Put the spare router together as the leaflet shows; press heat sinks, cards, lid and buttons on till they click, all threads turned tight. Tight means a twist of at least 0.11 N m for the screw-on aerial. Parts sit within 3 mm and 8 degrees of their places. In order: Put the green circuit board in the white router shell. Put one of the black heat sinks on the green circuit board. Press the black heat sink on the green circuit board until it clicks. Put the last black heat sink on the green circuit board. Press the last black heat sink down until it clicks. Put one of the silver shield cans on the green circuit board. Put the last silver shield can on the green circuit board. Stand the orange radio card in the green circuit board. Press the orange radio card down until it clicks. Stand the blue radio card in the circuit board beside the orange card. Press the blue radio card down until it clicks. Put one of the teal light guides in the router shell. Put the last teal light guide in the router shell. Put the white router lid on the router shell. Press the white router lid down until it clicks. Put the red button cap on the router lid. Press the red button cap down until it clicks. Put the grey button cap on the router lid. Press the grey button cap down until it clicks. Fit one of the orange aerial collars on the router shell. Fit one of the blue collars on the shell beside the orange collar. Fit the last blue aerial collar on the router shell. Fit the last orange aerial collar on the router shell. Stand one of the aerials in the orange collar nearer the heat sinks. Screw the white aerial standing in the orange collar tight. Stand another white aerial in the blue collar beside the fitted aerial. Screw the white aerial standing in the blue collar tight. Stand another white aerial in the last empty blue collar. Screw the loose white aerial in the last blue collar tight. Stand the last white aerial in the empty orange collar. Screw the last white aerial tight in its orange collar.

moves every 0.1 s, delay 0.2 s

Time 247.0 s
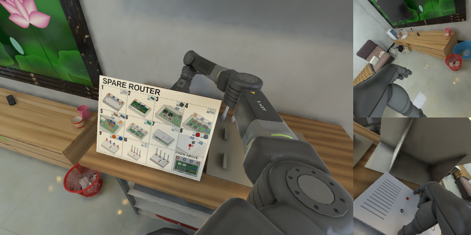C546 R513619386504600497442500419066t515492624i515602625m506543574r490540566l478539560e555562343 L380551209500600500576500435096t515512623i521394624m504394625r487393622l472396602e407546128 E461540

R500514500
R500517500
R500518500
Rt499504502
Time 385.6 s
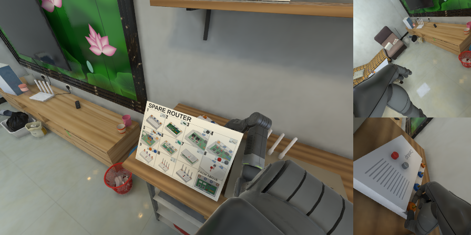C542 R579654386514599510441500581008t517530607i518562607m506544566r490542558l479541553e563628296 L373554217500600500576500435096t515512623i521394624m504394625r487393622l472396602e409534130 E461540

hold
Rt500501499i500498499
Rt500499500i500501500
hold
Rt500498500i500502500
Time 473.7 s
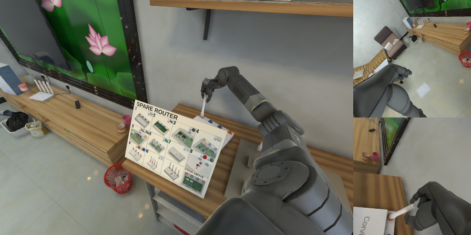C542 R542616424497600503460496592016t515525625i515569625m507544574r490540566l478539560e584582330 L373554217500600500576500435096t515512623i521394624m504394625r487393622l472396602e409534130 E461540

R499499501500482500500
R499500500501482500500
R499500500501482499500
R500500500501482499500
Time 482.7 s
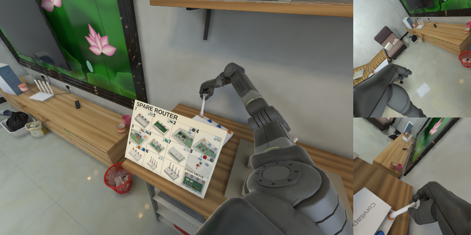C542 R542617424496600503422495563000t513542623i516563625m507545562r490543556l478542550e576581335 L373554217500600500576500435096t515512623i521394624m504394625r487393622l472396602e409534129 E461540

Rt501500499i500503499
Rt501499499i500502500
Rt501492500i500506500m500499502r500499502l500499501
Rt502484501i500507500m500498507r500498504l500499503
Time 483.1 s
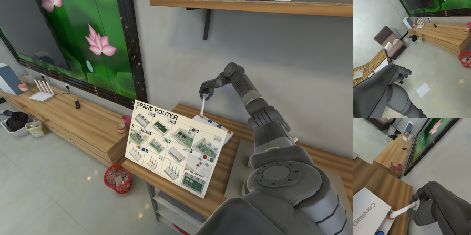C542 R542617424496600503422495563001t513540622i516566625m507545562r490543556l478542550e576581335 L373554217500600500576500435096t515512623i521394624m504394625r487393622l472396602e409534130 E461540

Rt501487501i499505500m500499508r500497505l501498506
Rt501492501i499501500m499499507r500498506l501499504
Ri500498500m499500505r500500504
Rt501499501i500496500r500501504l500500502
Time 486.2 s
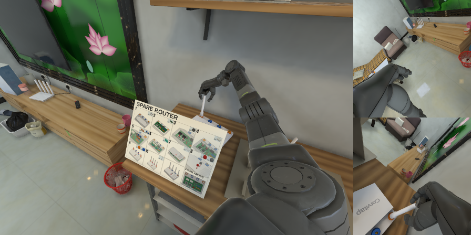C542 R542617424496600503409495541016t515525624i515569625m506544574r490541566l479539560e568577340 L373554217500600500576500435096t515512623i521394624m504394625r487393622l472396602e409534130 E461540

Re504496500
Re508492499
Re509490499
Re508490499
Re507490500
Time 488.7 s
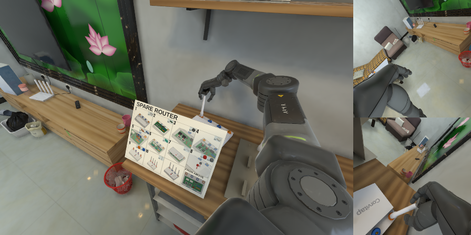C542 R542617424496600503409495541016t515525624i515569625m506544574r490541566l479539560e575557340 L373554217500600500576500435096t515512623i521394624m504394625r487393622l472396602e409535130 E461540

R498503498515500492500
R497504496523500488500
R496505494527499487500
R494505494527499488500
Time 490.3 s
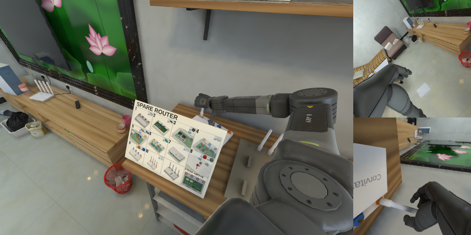C542 R540633423531557576407500538019t515523624i515571625m506544574r490541566l479539560e593561329 L373554217500600500576500435096t515512623i521394624m504394625r487393622l472396602e409535130 E461540

R500534502
R500518502500500499500
R500506502
hold
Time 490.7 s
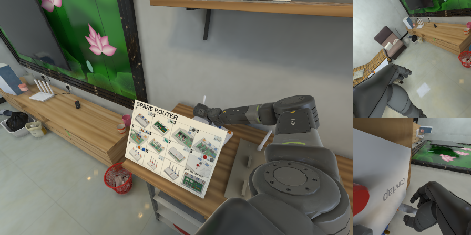C542 R541644424531556577407500538019t515523624i515571625m506544574r490541566l479539560e588568331 L373554217500600500576500435096t515512623i521394624m504394625r487393622l472396602e409535130 E461540

hold
Rt500502500
Rt500506500i500496500
hold
Rt500505500
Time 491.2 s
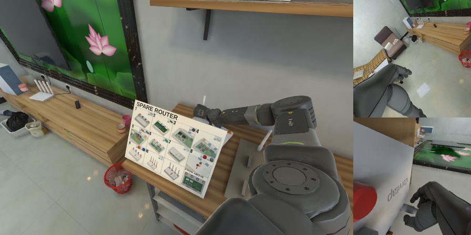C542 R541644424531556577407500537017t515525624i515570625m506544574r490541566l479539560e588568332 L373554217500600500576500435096t515512623i521394624m504394625r487393622l472396602e409535130 E461540

Rt500504500i500496500
Rt500504500
Rt500502500i500496500
R499500500t500499500i500496500
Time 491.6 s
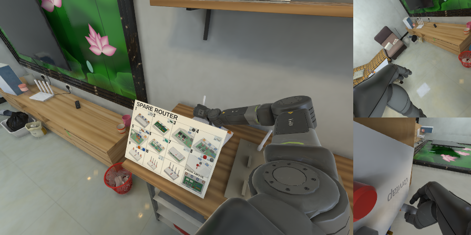C542 R541644424531556577407500538010t515530625i516565625m506544574r490541566l479539560e588568332 L373554217500600500576500435096t515512623i521394624m504394625r487393622l472396602e409535130 E461540

Ri500496500
Ri500496500
Ri500495500
Rt501510498i501492498m500500499l500500499
Rt502521493i503482493m500500497r500500497l500500498
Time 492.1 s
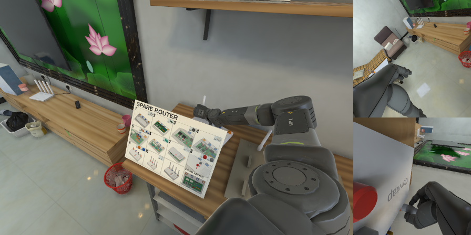C542 R541644424531556577407500537009t515529625i515561626m506544574r490541566l479539560e588568332 L373554217500600500576500435096t515512623i521394624m504394625r487393622l472396602e409535130 E461540

Rt503531487i505473486l501500497
Rt503531487i505473486m500500497r500500497
Ri505472486m500500497r500500497l501501497
Rm500500497r500500497
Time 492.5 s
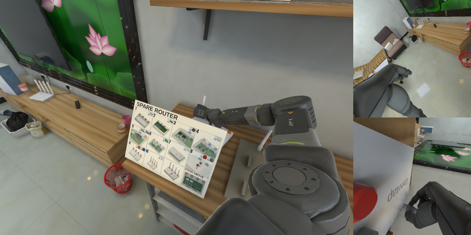C542 R541644424531556577407500538004t515532624i517559625m506544571r490540563l479539557e588568332 L373554217500600500576500435096t515512623i521394624m504394625r487393622l472396602e409535130 E461540

Rm500500497r500500497l500500498
Rm500500497r500500497l500500498
hold
Rt503530487m500500497r500501497l500501498
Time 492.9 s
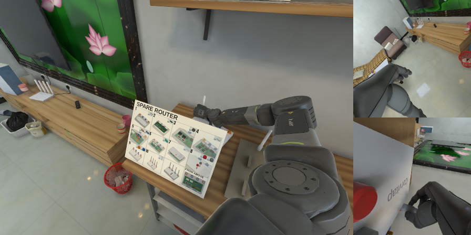C542 R541644424531556577407500538005t515532624i517559625m506544567r491540560l479540554e588568332 L373554217500600500576500435096t515512623i521394624m504394625r487393622l472396602e409535130 E461540

hold
R499500501m500500497r499501498l500501498
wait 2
R498501502500507500500m500501499r500502499l500501499
R497501502500514500500
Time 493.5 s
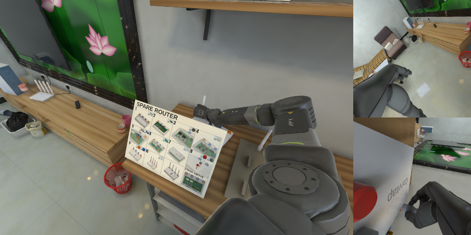C542 R541644424532556577408500538005t515532624i517559625m506544563r490541556l478541551e588568332 L373554217500600500576500435096t515512623i521394624m504394625r487393622l472396602e409535130 E461540

R496502503500519500500
R497502503499520500500
R497502503499520499500
R497502503499520499500
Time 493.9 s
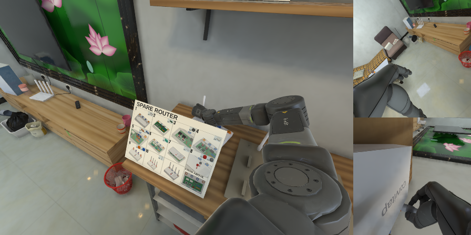C542 R540645425549556567419500559005t514532624i517559625m506545562r490543556l478542550e583570335 L373554217500600500576500435096t515512623i521394624m504394625r487393622l472396602e409535130 E461540

R498502503500521499500t505531487
R498502503500520500500
R498502502500515500500
R499502502499511500500
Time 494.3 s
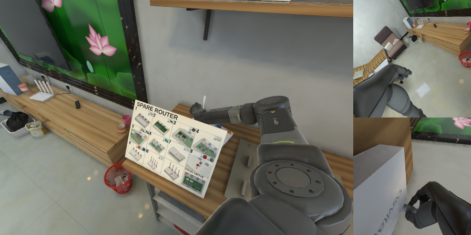C542 R540645425565556552437500578006t514531624i517558625m506545562r490543556l478542550e575573338 L373554217500600500576500435096t515512623i521394624m504394625r487393622l472396602e409535130 E461540

R499502501499508500500t507532486i504474487
R500502501499507500500
R500502501500507499500
R500502501500508499500
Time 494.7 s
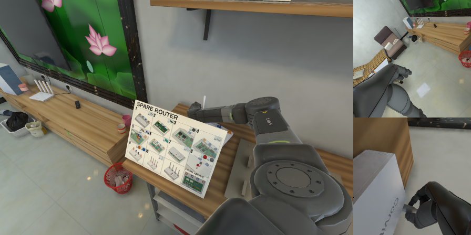C542 R540645425569556546445500583006t514531624i517558624m506545562r490543556l478542550e571575340 L373554217500600500576500435096t515512623i521394624m504394625r487393622l472396602e409535130 E461540

R500502502500512500500e481503506
R499502502499515500500
R500502502499512500500t508533486i504475489
R500502500
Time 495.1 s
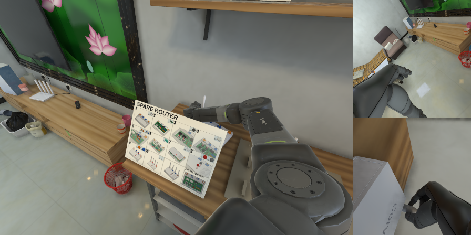C542 R540645425576556534459500591006t513531625i517557624m506545562r490543556l478542550e565576342 L373554217500600500576500435096t515512623i521394624m504394625r487393622l472396602e409535130 E461540

R501502500500502500500
R501502500
hold
R500500500500500500500t510533485
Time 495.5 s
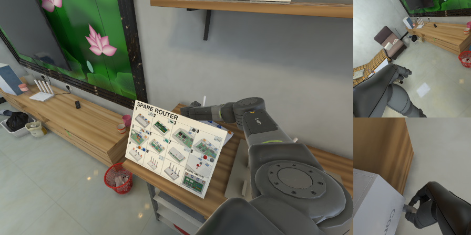C542 R540645425577556532462500592005t513531625i516558624m506545562r490543556l478542550e563577342 L373554217500600500576500435096t515512623i521394624m504394625r487393622l472396602e409535130 E461540

hold
hold
hold
R500500500500500500500
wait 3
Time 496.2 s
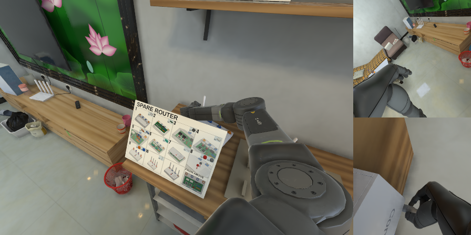C542 R540645425576556532461500592005t514531624i516558624m506545562r490543556l478542550e563577342 L373554217500600500576500435096t515512623i521394624m504394625r487393622l472396602e409535130 E461540

R500500500500500500500
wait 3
Rt508527489i504480492
Rt503511497i501492497
Rt499500500i499500500
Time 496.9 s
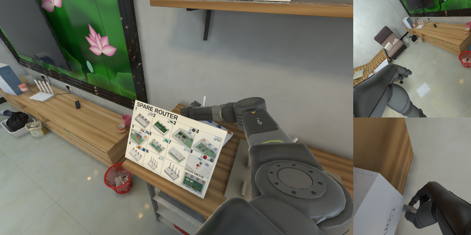C542 R540644425576555533461500592006t516531625i520558625m506545562r490543556l478542550e563577342 L373554217500600500576500435096t515512623i521394624m504394625r487393622l472396602e409535130 E461540

Rt498499500i497501500
Rt500498500i499501500
Rt501498500i499502500
Rt500495499i498505499m500500501r500499501l500500501
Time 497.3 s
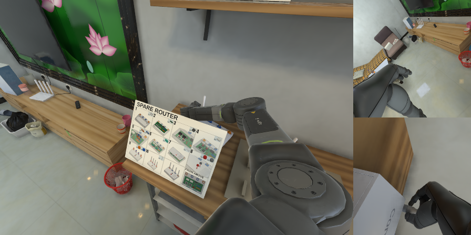C542 R540645425576556532461500592009t514529625i517560625m506545562r490543556l478542550e563577342 L373554217500600500576500435096t515512623i521394624m504394625r487393622l472396602e409535130 E461540

Rt500494500i498510500m500499505r500498504l500498503
Rt500496500i499508501m500499504l501497504
Ri500504501m500499507r500499507l500499504
Rt501500500m500501504r500499505l500500503
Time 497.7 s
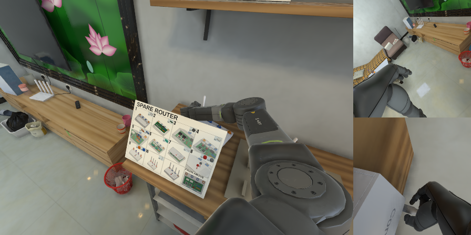C542 R540645425576556532461500592018t514524625i515569625m506544566r490541559l478540553e563577342 L373554217500600500576500435096t515512623i521394624m504394625r487393622l472396602e409535130 E461540

Rm500501504r500500504l500500502
Rm500500502r500500502l501500502
Rm500500502r500500502
Rm500500502l500500502
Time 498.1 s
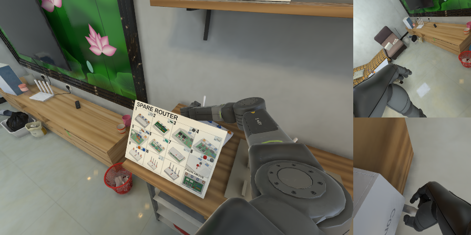C542 R540645425576556532461500592019t515523625i515570626m507544571r490541565l479540557e563577342 L373554217500600500576500435096t515512623i521394624m504394625r487393622l472396602e409535130 E461540

Rl500500502
Rr500500501
Rm500499501
R500499500500501500500l501499501
Rm500499501
R500499500499501500500
hold
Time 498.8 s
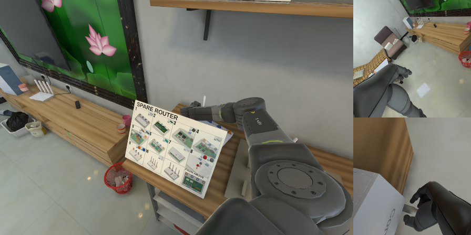C542 R540645425577556532462500592018t515523625i515570626m507543574r490540566l479539560e563577342 L373554217500600500576500435096t515512623i521394624m504394625r487393622l472396602e409535130 E461540

hold
hold
R489493496t500502500i500498500
R480484491t501510498i501490498m500500499r500500499l500501499
R480466486501503503500t500503500i500497500m499500500r499500500l500501500
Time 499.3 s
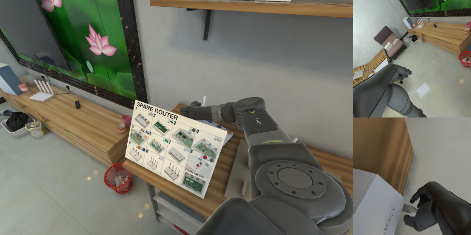C542 R539644425577556531462501593017t515524625i515569626m507543574r490540566l479539560e562576342 L373554217500600500576500435096t515512623i521394624m504394625r487393622l472396602e409535130 E461540

R494453483501507507500t500508498i500492498r500500499l500500499
R518454477502513516500t499498501i499503501m500500501r500500501l500500501
R540465470502518523500r501500500
R554474466503522528500t500496501r500500501
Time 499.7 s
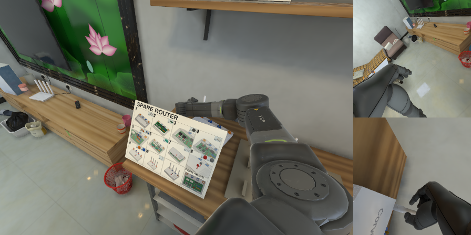C542 R535632419575561528467497594007t515531623i516562624m506543574r490540566l479539559e570571341 L373554217500600500576500435096t515512623i521394624m504394625r487393622l472396602e410535130 E461540

R557478466503524529500
R557479466502524529500
R557479465502524529500
R556479465503523529500r500500499
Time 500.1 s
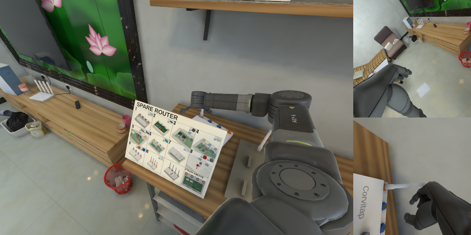C542 R553622406553584512498487599012t515527624i515566626m506543574r490540567l479539560e592561329 L373554217500600500576500435096t515512623i521394624m504394625r487393622l472396602e409535130 E461540

R556480465503523528500e546473444
R557482464502522526500
R556485463501519523500
R556492463501512515500
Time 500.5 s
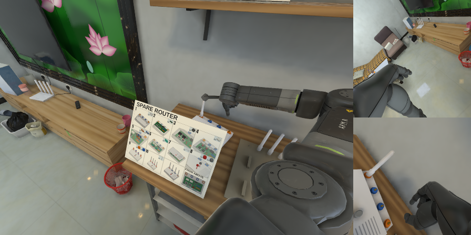C542 R576614391516599504537491593013t515527624i515566626m506543574r490540566l479539560e611550308 L373554217500600500576500435096t515512623i521394624m504394625r487393622l472396602e409535130 E461540

R554498463501506508500e520485440
R554502463e514487444
R551502464e509487448
R542502470e505489458
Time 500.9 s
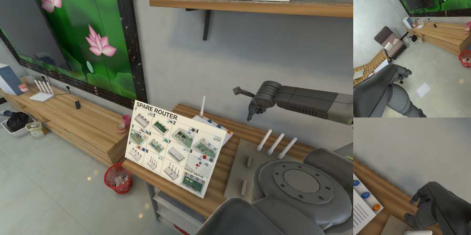C542 R598613376501600504548496587013t515527624i515566626m506543574r490540566l479539560e620544285 L373554217500600500576500435096t515512623i521394624m504394625r487393622l472396602e408535130 E461540

R530501479e502493471
R516501490e501497484
R506500497
hold
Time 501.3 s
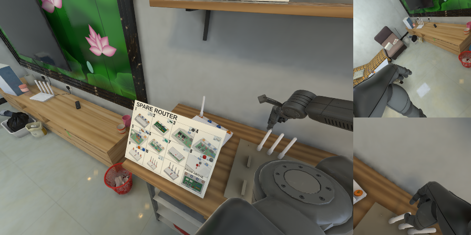C542 R610614367501600504548496588013t515527624i515566626m506543574r490540566l479539560e621541273 L373554217500600500576500435096t515512623i521394624m504394625r487393622l472396602e408535131 E461540

hold
hold
R500508499
R502517498499500499500
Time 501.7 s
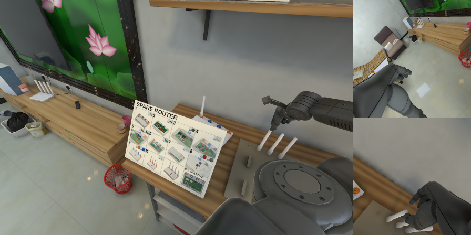C542 R611614367502600504548496588013t515527624i515566626m506543574r490540566l479539560e621541272 L373554217500600500576500435096t515512623i521394624m504394625r487393622l472396602e408535130 E461540

R502522498
R501519499
R500514500
R499508501
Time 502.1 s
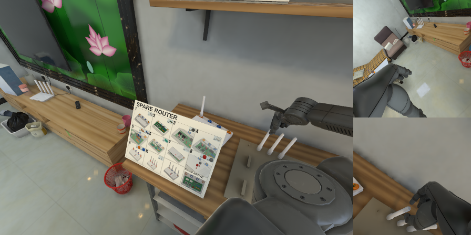C542 R612621366502600503548496588013t515527624i515566626m506543574r490540566l479539560e621543274 L373554217500600500576500435096t515512623i521394624m504394625r487393622l472396602e408535130 E461540

R499503501
R499501500
hold
hold
